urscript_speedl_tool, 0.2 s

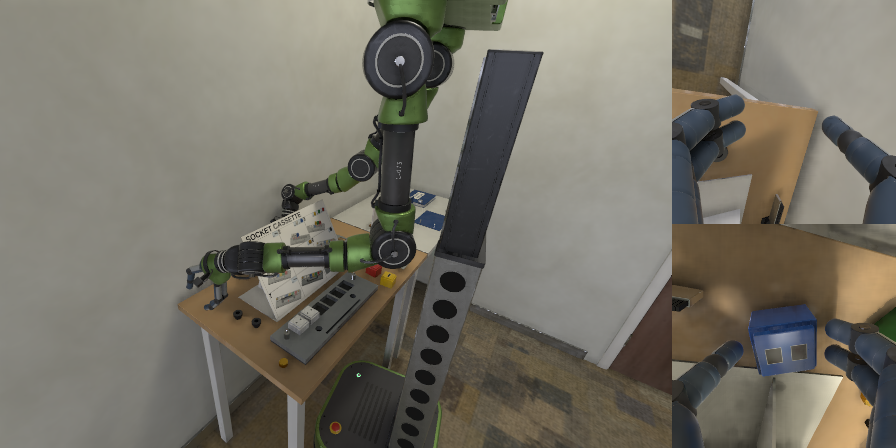R -152 729 1175, 8 99 8, 30 -10 95, 66, tips 0 -42 145, 12 41 146, -12 41 146. L -346 606 697, -50 87 7, -79 -48 37, 62, tips 0 40 145, 12 -39 146, -12 -39 147. Base. Camera 1568, 3 46 89, 100 -6 0

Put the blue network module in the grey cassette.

speedl(in_tool([0.000, 0.000, 0.000, 0.00, 0.00, 0.00]), a=5) # right
rq_move(131) # right
set_thumb([0.000, 0.021, 0.001]) # right
set_index([0.000, -0.024, 0.000]) # right
set_middle([0.000, -0.024, 0.000]) # right
speedl(in_tool([0.000, 0.000, 0.000, 0.00, 0.00, 0.00]), a=5) # left
rq_move(130) # left
set_thumb([0.000, 0.000, 0.000]) # left
set_index([0.000, 0.000, 0.000]) # left
set_middle([0.000, 0.000, 0.000]) # left
set_base([0.000, 0.000, 0.00])
